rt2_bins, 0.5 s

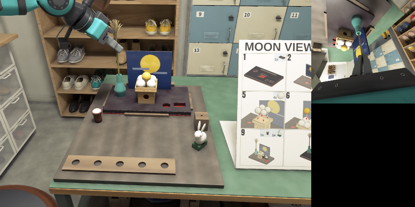R 363 452 191, 37 60 -71, -85 53 0, 5. Camera 729 -166 433, -31 79 -53, 93 36 0

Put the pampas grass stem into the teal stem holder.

0 130 127 121 130 131 128 245
